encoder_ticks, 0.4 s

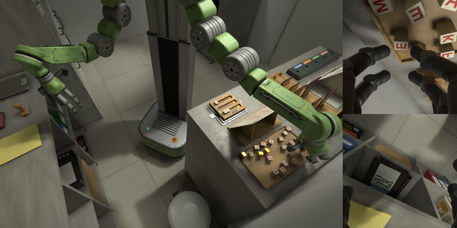R joints 7 -4 50 70 109 160 12, 503 -251 119, 0 0 -100, 0 100 0, 126, tips 18 -74 147, 18 74 147, -18 74 147, -18 -74 147. L joints 66 31 31 26 2 -89 0, 237 798 55, -27 36 -89, -80 -60 0, 24, tips 18 20 147, 18 -20 147, -18 -20 146, -18 20 146. Torso joints 734. Base. Camera 750 458 736, -52 -30 -80, -45 89 -4
2132,2008,2622,2847,3289,3874,2180,126,18,-74,147,18,74,147,-18,74,147,-18,-74,147,2803,2400,2401,2340,2075,1033,2053,24,18,20,147,18,-20,147,-18,-20,146,-18,20,146,734,0,0,2048

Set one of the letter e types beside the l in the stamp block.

2132,2008,2622,2847,3289,3874,2180,126,18,-74,147,18,74,147,-18,74,147,-18,-74,147,2804,2410,2378,2333,2062,1059,2051,22,18,18,147,18,-18,147,-18,-19,146,-18,19,147,734,0,0,2048
